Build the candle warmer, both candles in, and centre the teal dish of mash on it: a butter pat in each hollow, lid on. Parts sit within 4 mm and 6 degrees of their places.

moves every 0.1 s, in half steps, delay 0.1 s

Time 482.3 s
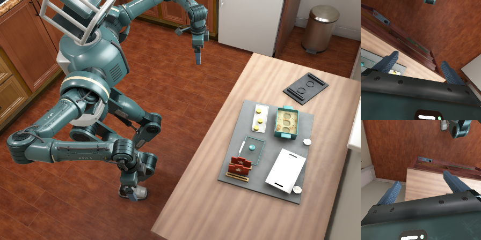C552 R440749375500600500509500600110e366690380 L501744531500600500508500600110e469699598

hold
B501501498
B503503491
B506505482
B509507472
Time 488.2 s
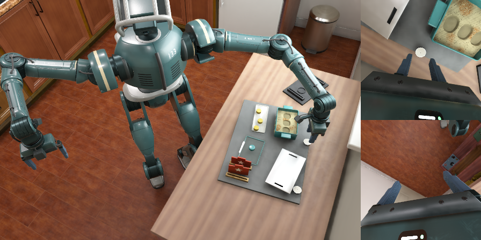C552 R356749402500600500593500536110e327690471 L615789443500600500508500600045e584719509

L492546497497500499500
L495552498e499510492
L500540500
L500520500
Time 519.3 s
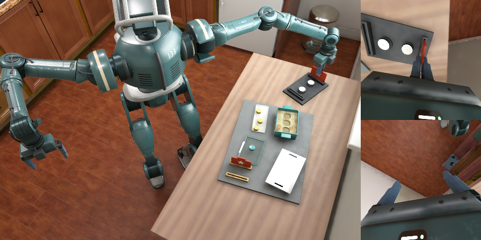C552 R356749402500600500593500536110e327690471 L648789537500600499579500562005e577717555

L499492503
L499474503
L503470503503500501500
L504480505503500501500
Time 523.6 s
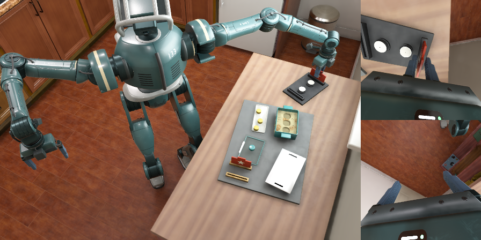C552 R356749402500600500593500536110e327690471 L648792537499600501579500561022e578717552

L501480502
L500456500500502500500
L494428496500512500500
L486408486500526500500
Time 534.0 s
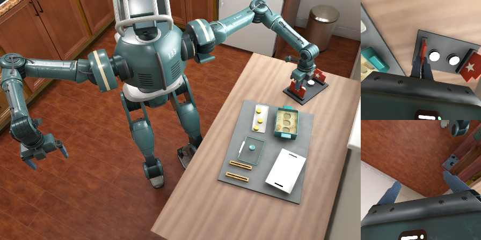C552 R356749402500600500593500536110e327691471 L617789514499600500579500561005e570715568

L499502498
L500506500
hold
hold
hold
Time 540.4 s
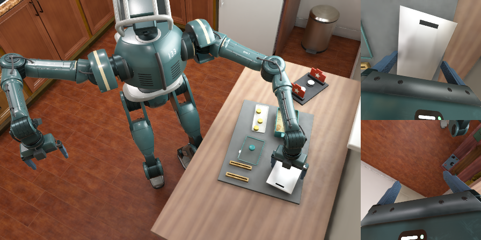C552 R356749402500600500593500536110e327691471 L585798407505600496585493447110e573723481

L499514498506502510500
L500508500
hold
L500500500
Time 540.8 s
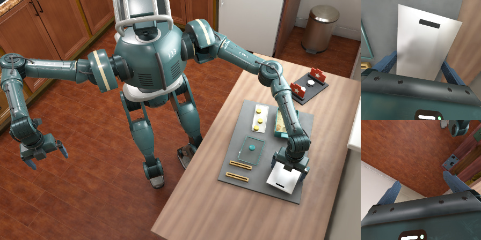C552 R356749402500600500593500536110e327691471 L585800407499600500585501447110e570726478

hold
L500500500500500500460
L500500500500500500460
L500500500500498500460
L502500499500498500490
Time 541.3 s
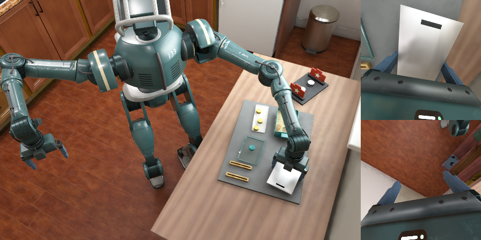C552 R356749402500600500593500536110e327691471 L585800407499600500585500447104e570726478

L502500499500500500490
L500500500500500500490
hold
hold
hold
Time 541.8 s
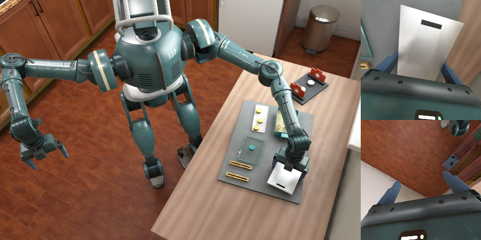C552 R356749402500600500593500536110e327691471 L585800407499600500585500447104e570726478

hold
L500482500
L500462500
L500440500
L498426501e510462509
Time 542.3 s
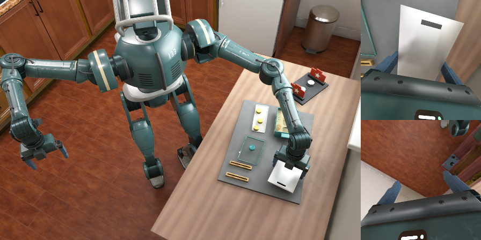C552 R356749402500600500593500536110e327691471 L585795407499600500585500447104e571724479

L500416500e509454511
L500416500
L498436501
L498456501
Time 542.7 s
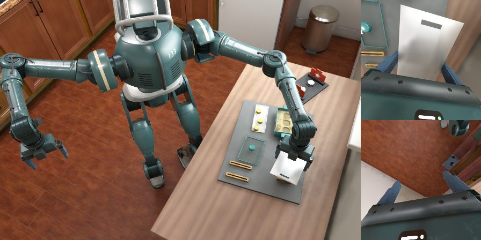C552 R356749402500600500593500536110e327691471 L585778407500600500585500447104e573716481

L501478502
hold
hold
hold
B499501504
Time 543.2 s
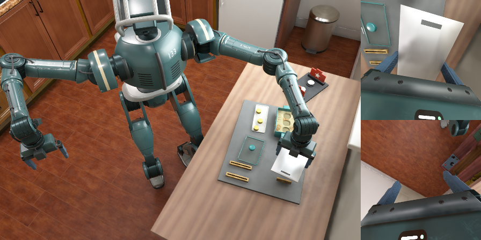C552 R356749402500600500593500536110e327691471 L585774407499600500585500447104e573713481

B497505515
B495510531
B492514546
B489517558
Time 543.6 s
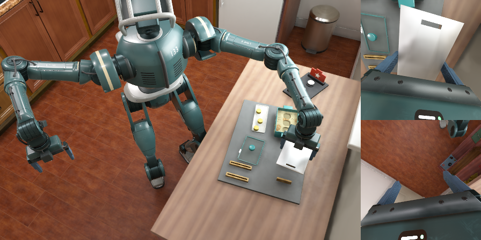C552 R365749399500600500591500542110e331691467 L593774418500600500588500453104e576713488

B487520566
L498498501 B486521570
B487520569
B488518563
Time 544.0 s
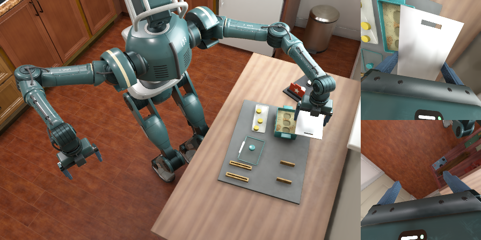C552 R395748393500600500580500559110e347691453 L615775457499600500596500471104e583713521

B490516553
B493513541
B496508526
hold
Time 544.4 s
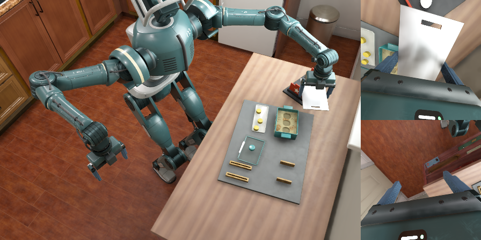C552 R419748393500600500570500571110e365691443 L626775490499600499599501486104e585713553

hold
hold
hold
hold
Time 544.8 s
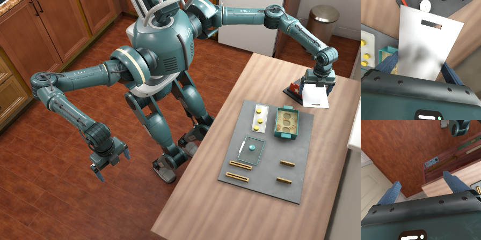C552 R419749392500600500570500571110e364691443 L626775489500600500599500486104e585713552

hold
hold
L505500517500482500500
L512500534500460500500
L515500543500446500500
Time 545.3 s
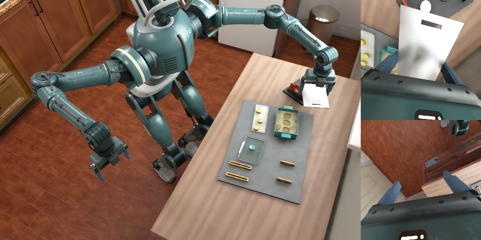C552 R419749392500600500570500571110e364691443 L626775491500600500600500491104e585713554

L515500543500438500500
L515500543500434500500
L515500542499432503500
Re500500500 L512502540499432503500e501494528
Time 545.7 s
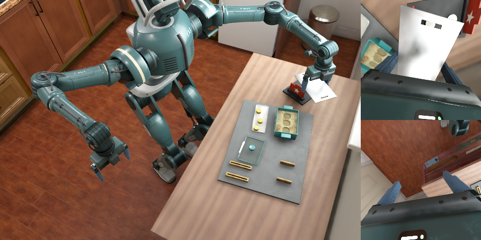C552 R419749392500600500570500571110e365691443 L629775500500600500594500535104e586714561

L513502538500434500500
L512500536500434500500
L512500536500432500500
L512500534500432500500
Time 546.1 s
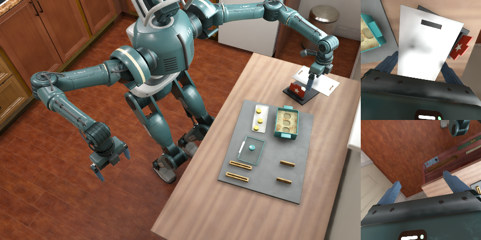C552 R419749392500600500570500571110e365691443 L632775509500600499565500576104e586713567

L512500534500432500500
L512500536501434502500
Re500500500 L513502538501434502500e498494520
L513502538500432500500
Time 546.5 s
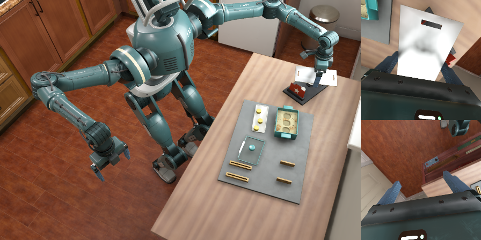C552 R419749392500600500570500571110e365691443 L635776516500600500520500598104e585714572

L513502538500432500500
L513506542500434500500
L516508545500434500500
L514514540498442501500
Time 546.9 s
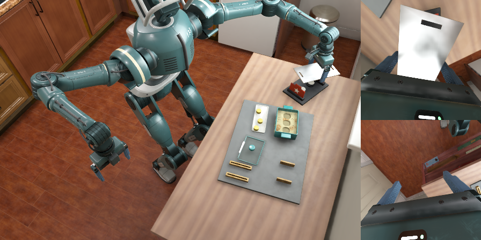C552 R419749392500600500570500571110e365691443 L638777525500600500469500595104e584714577

L512522534500454500500
L506522519500474500500
L503514507500490500500
hold
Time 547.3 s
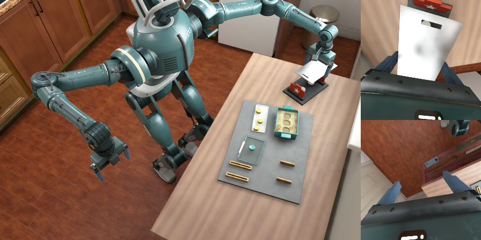C552 R419749392500600500570500571110e365691443 L640781532500600500439500579104e584716580

hold
hold
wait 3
L487502490
L477506479
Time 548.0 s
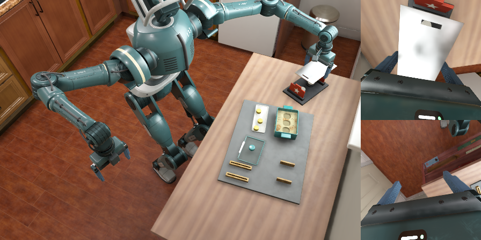C552 R419749392500600500570500571110e365691443 L640782532500600500439500579104e584716580

L472510475e499496503
L473512476e500496500
L477514479
L481516486
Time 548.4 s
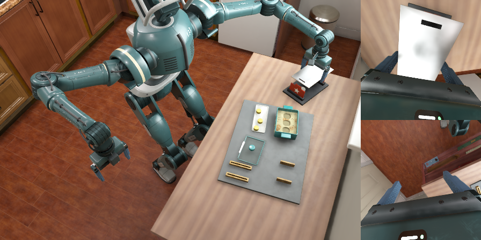C552 R419748392500600500570500571110e365690443 L635784527500600500439500579104e584716580

L490514491
L498512496
L502512499
L500512500
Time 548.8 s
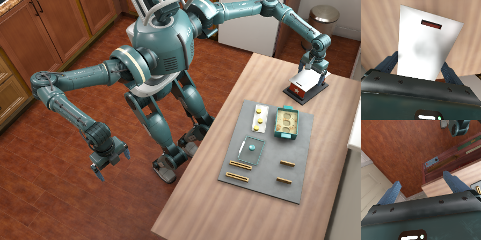C552 R419749392500600500570500571110e365690443 L633788525500600500439500579104e584717580

hold
L500502500
hold
hold
L500504500
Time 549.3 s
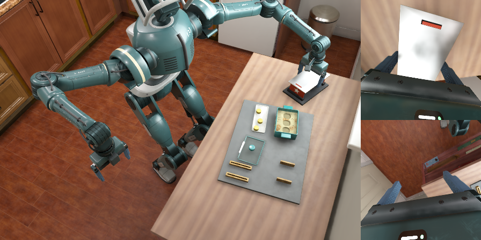C552 R419749392500600500570500571110e365690443 L633789525500600500439500579104e584718580

L500508500
L500510500
L500508500
hold
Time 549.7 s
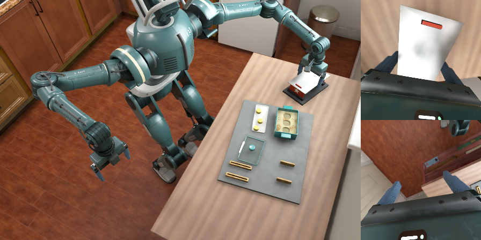C552 R419749392500600500570500571110e365690443 L633791525500600500439500579104e584718579

hold
hold
L500500500500500500500
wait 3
L500500500500500500510
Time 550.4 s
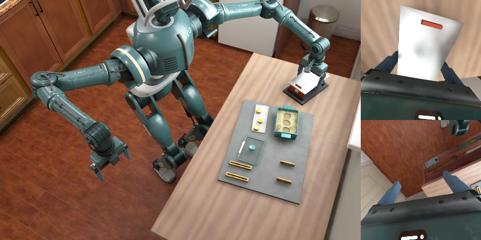C552 R419749392500600500570500571110e365690443 L633791525500600501439499579104e584718579

hold
hold
hold
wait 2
L498480496498500501500
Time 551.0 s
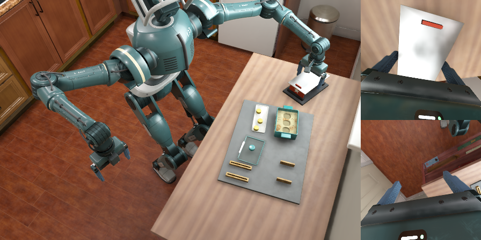C552 R419749392500600500570500571110e365690443 L633791525500600501439499579110e584718579

L493460488498498501500
L475450460498490501500
L455456432498480501500
L442470409500472500500
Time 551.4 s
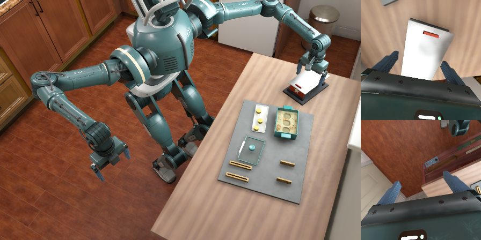C552 R419748392500600500570500571110e365690443 L629783519500600500435500576110e584716579

L437484403500468500500e509488449
L437492398498464501500
L436496396498462501500
L435502397499462503500
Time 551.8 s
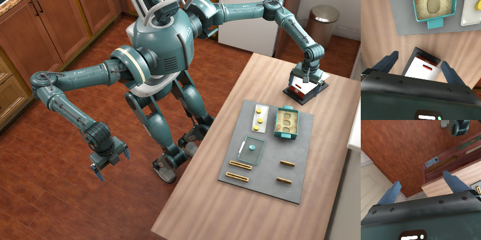C552 R419749392500600500570500571110e365690443 L616779498500600499418501557110e586714569

L435502399500462500500
L436504401500466500500e492498417
L439508404498470501500e487498421
L454518424498478501500
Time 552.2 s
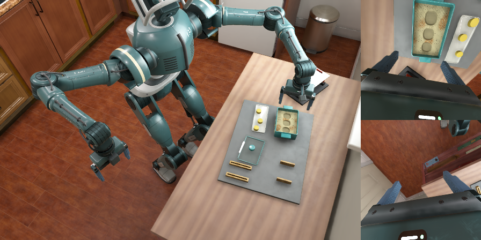C552 R419749392500600500570500571110e365690443 L600781474500600499405500532110e584715547

L469526450500486500500
L486522476
L495514493497498499500
L500508500
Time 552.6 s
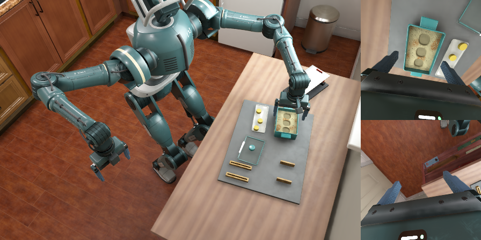C552 R419749392500600500570500571110e365691443 L596785467501600499403501525110e582717540

L501504502500500500500
hold
hold
hold
L500510500
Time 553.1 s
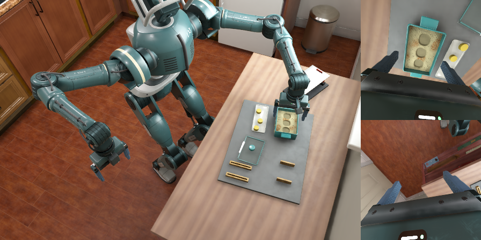C552 R419749392500600500570500571110e365691443 L596785467501600499403501525110e582717541

L500526500503500501500
L500542500
L500550500
L500548500
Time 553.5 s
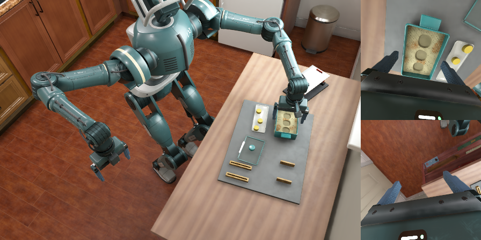C552 R419749392500600500570500571110e365691443 L596792467500600500403500525110e582720539

L500538500
L500520500
hold
hold
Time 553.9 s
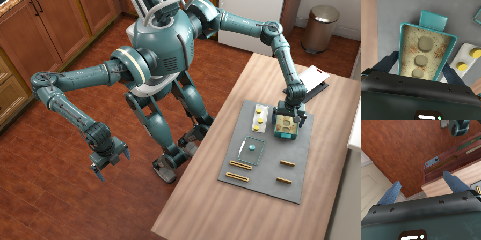C552 R419749392500600500570500571110e365691443 L596798467500600500403500525110e581724538

L500500500500500500460
L502500499500500500460
L502500499500500500460
hold
hold
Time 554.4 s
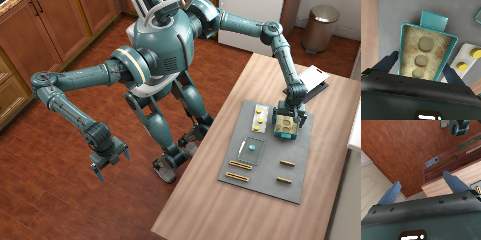C552 R419749392500600500570500571110e365691443 L596798467500600500403500525110e581724538

L498500501500500500460
L500500500500500500460
L500500500500500500490
L500500500500500500490
L500500500500498500490
hold
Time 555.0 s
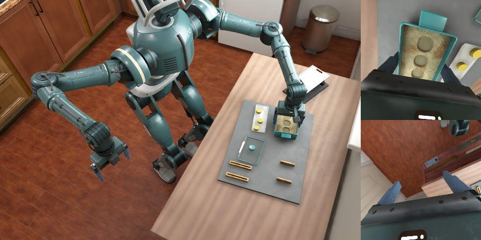C552 R419749392500600500570500571110e365691443 L596799467500600500403500525096e581724538

hold
hold
hold
L500480500
L501458502500502500500e505474507
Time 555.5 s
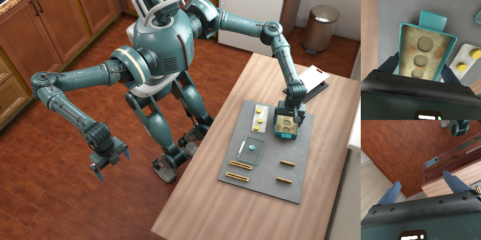C552 R419749392500600500570500571110e365691443 L596798467500600500403500524096e581724538

L507430506497506499500e509462518
L512412519498512501500e512460530
L529416544500518500500e514462550
L547428567500522500500e516464567
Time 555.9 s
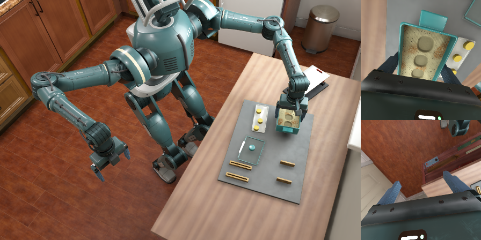C552 R419749392500600500570500571110e365690443 L598785470499600500405500531096e583716545

L559450586500524500500e513476579
L563466591500526500500e509488576
L564476593500528500500e505492571
L564478595500530500500e501492571
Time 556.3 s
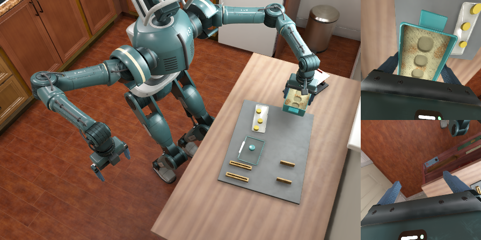C552 R419749392500600500570500571110e365690443 L611776489500600500412500548096e586713561

L565480597499530498500e498492565
L565480597499528498500e496492560
L564482595500528500500
L564480593500526500500
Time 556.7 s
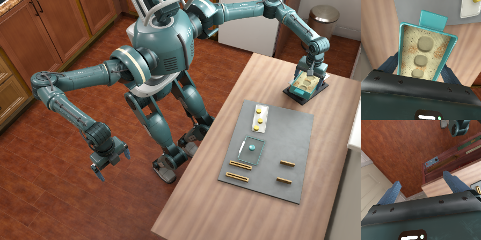C552 R419748392500600500570500571110e365690443 L625773510500600500425500566096e585712574

L561486592500522500500
L555492583499518498500
L542504561501514497500
L525514535502508499500
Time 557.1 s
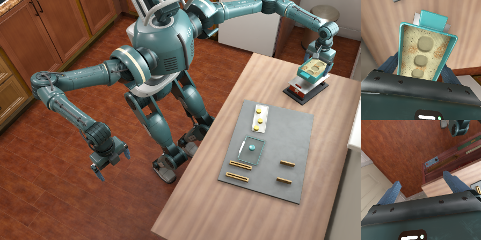C552 R419748392500600500570500571110e365690443 L637771526499600499436500577096e584713580

L510512515500504500500
L502506504
hold
hold
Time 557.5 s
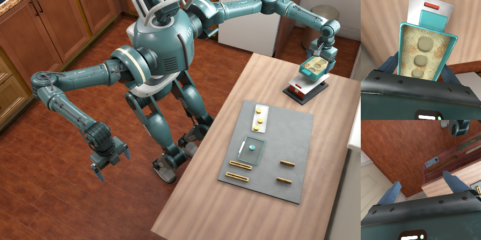C552 R419748392500600500570500571110e365690443 L640775531500600499439500579096e584714581

hold
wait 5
L497492499
hold
hold
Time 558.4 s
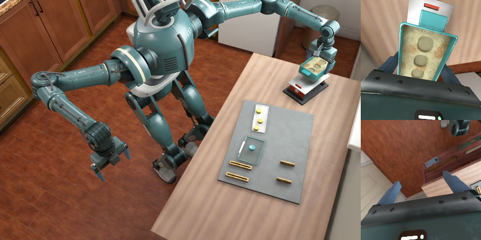C552 R419748392500600500570500571110e365690443 L640775531500600499439500579096e584714581

hold
L490496491
L478500483
L472504479e500498504
L475506480e502498504
